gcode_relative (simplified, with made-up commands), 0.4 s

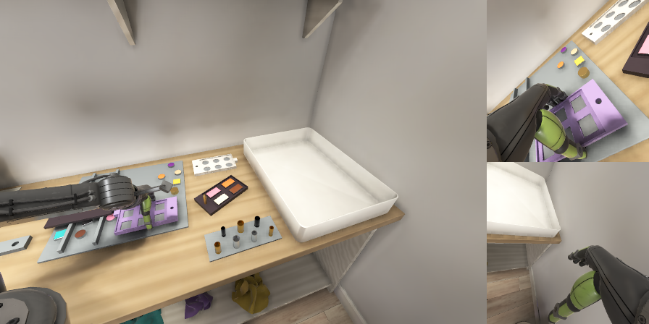R 378 -303 243, 0 0 -100, 100 0 0, 96, tips 15 -12 123, 21 106 124, 4 106 125, -13 107 122, -28 104 102. L 359 468 29, -1 0 -100, -77 -64 1, 92, tips 15 10 123, 21 -96 126, 4 -97 125, -13 -97 122, -27 -94 107. Base. Camera 100 34 545, 73 31 -61, 39 -92 0

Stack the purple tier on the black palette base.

T1 G91 G1 X0.4 Y0.3 Z-0.1
T2 G91 G1 X2.1 Y-1.7 Z37.1 A-0.1 B0.1 C-2.5 S76.0
T2 M100 (thumb) 1.1 -10.7 0.1
T2 M100 (index) 0.2 8.3 -2.6
T2 M100 (middle) 0.0 8.2 -1.3
T2 M100 (little) 0.0 4.8 1.9
